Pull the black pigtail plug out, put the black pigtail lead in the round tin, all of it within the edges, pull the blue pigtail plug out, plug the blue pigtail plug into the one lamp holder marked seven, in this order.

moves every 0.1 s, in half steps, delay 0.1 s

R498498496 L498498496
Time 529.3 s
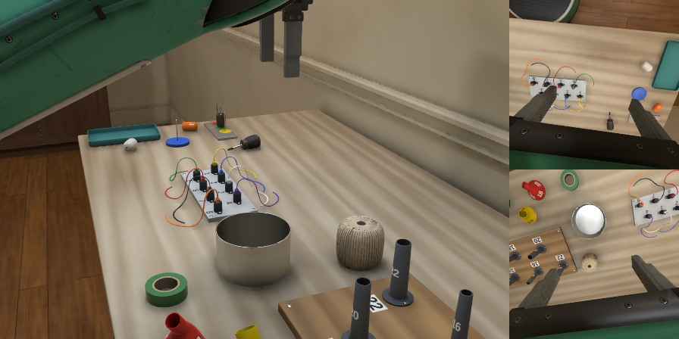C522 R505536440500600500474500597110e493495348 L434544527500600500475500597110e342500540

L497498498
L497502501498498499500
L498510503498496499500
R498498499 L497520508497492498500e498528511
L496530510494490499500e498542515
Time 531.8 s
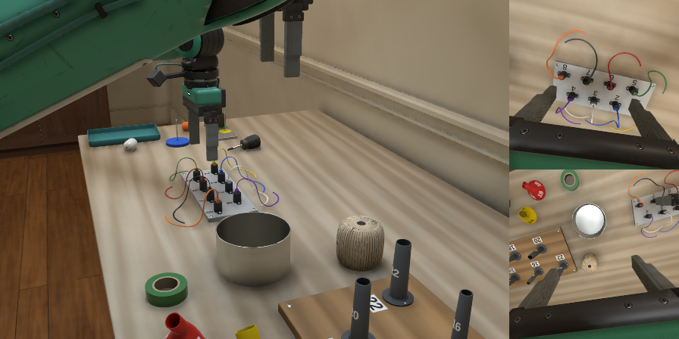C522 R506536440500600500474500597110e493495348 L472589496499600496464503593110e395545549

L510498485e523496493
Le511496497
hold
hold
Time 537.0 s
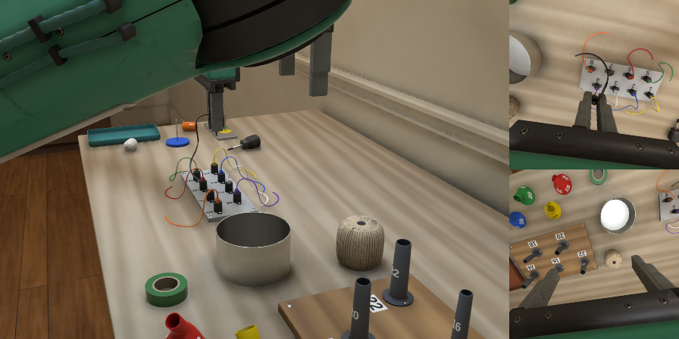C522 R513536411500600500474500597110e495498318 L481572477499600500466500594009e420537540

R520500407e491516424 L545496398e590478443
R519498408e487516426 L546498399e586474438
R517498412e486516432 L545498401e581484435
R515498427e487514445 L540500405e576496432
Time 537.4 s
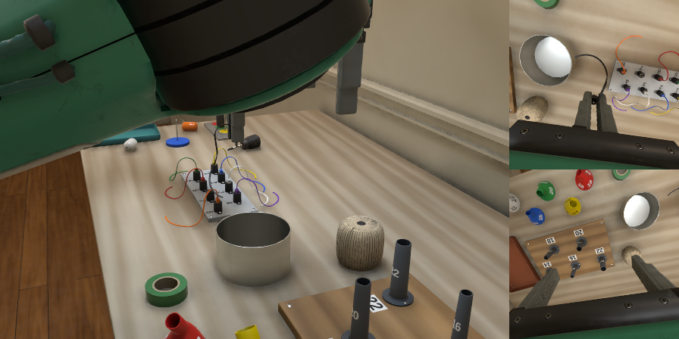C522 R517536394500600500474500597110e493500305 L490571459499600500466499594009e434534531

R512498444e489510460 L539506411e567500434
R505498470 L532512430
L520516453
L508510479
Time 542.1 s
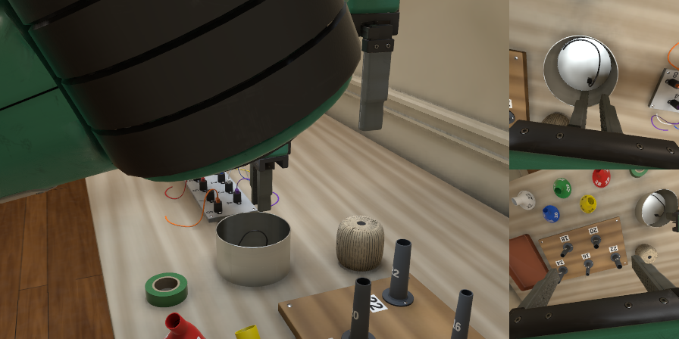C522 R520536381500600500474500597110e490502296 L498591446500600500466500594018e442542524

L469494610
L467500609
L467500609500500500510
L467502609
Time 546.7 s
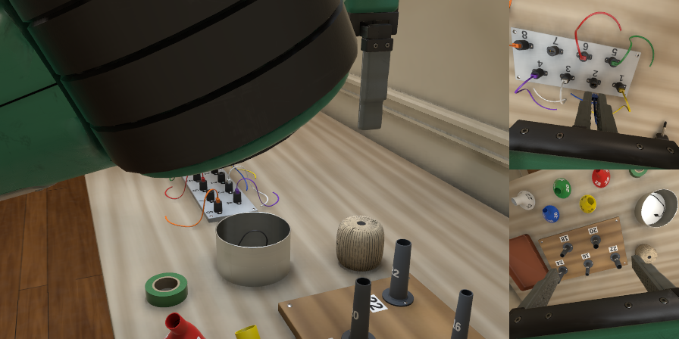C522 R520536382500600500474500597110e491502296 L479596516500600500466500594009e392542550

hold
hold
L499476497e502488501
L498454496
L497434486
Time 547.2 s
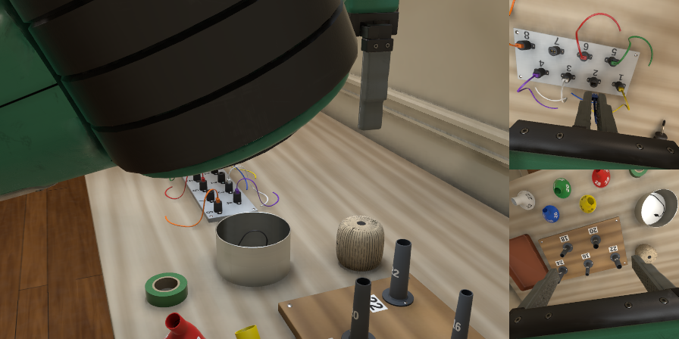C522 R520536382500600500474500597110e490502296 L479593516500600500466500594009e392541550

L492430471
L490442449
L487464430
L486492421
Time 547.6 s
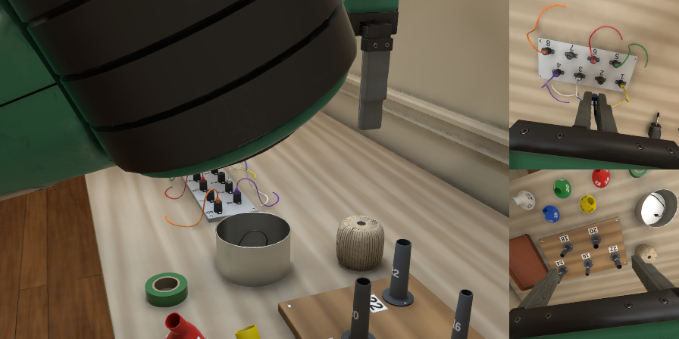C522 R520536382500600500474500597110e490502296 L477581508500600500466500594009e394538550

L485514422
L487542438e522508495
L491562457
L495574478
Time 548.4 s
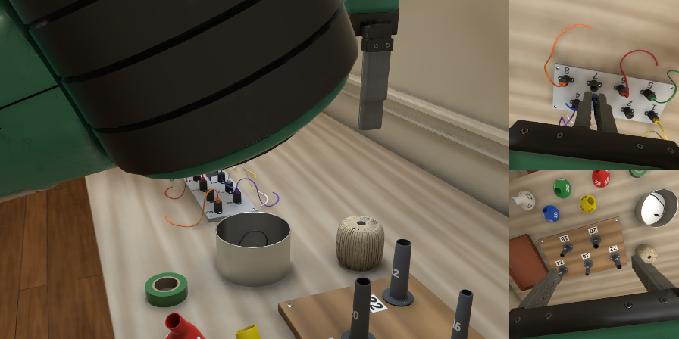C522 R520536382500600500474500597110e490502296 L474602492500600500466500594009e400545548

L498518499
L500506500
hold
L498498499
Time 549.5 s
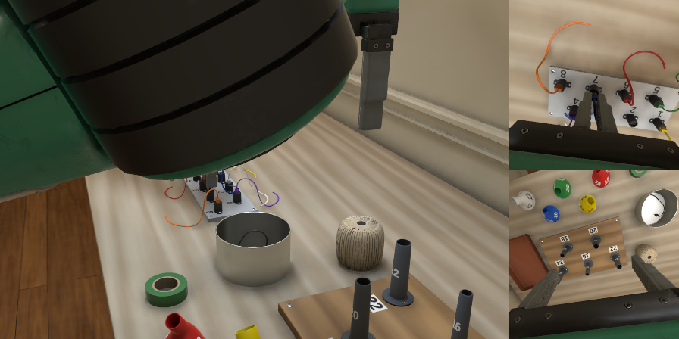C522 R520536382500600500474500597110e490502296 L474606493500600500466500594009e399546548

L498508499
L498510499
L498514499
hold
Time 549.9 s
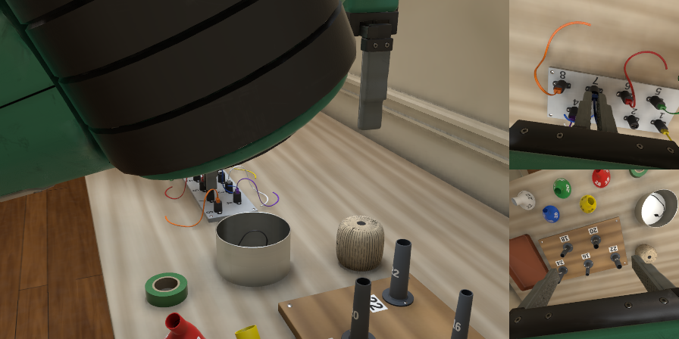C522 R520536382500600500474500597110e490502296 L474607492500600500466500594009e399547548

hold
hold
hold
L498500499
L498498499500500500519
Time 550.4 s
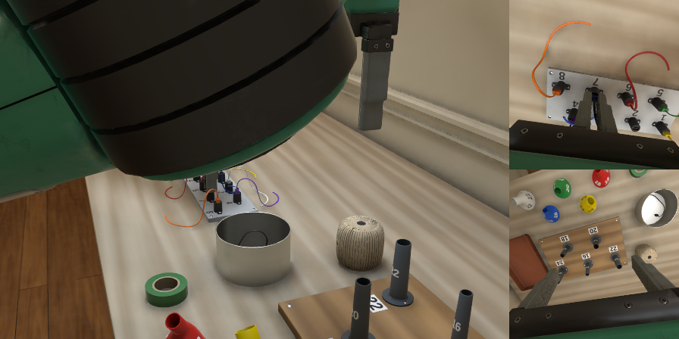C522 R520536382500600500474500597110e491502296 L474608492500600500466500594009e400547548

hold
hold
hold
L498496499
L498484499
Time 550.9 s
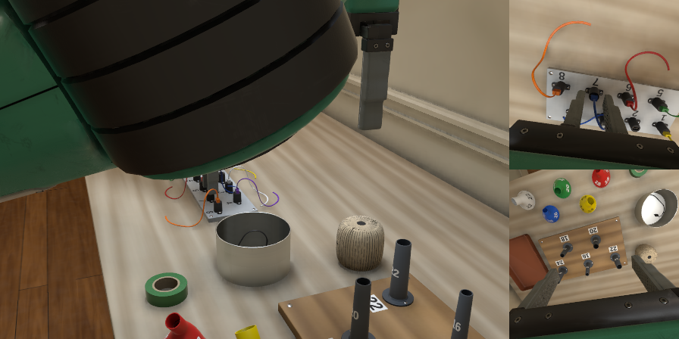C522 R520536382500600500474500597110e490502296 L474608492500600500466500594028e400547548

L498466499
L498442499
L499424497e503470502
L499414497
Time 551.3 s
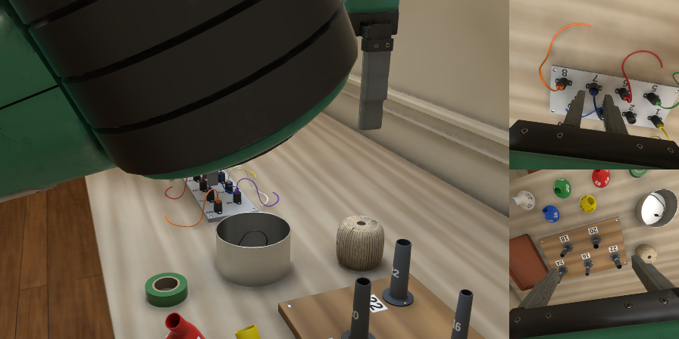C522 R520536382500600500474500597110e490502296 L474602493500600500466500594028e399545548

L498410499500502500532
L497422498
L498442499500500500500
L499468497
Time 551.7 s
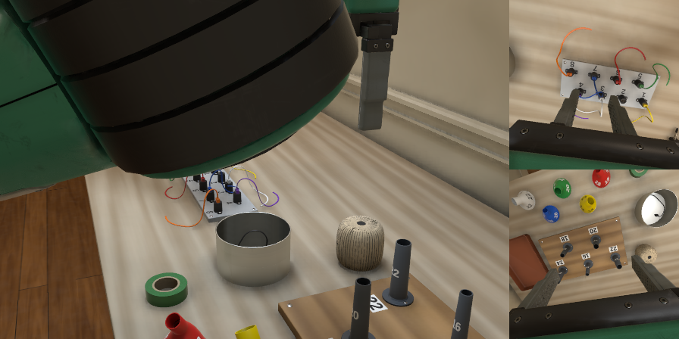C522 R520536382500600500474500597110e491502296 L474583492500600500467500594060e400538548

hold
hold
hold
hold
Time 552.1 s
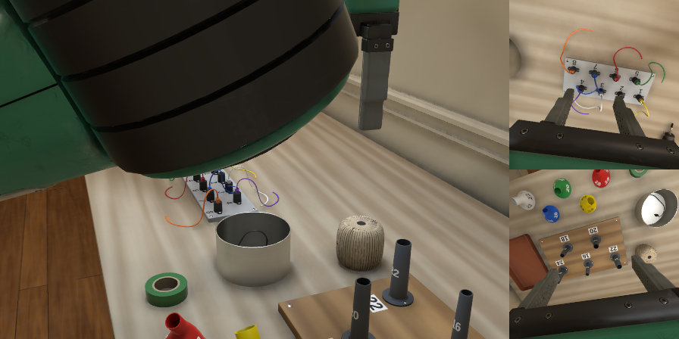C522 R520536382500600500474500597110e491502296 L474581492500600500467500594060e400538548

hold
hold
hold
hold
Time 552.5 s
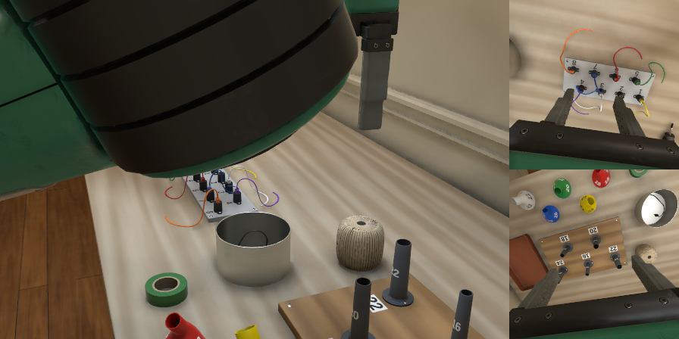C522 R520536382500600500474500597110e491502296 L474581492500600500467500594060e400538548

hold
hold
hold
hold
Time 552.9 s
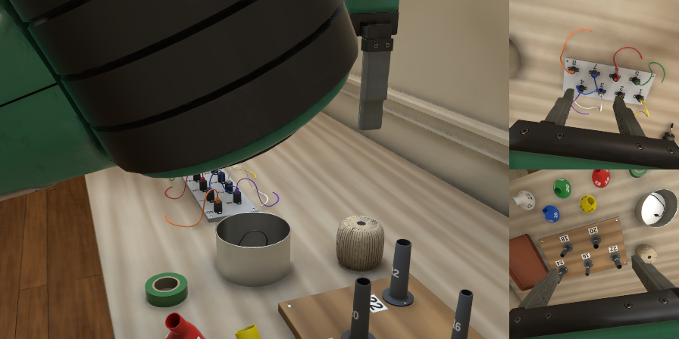C522 R520536382500600500474500597110e490502296 L474581492500600500467500594060e400538548

done
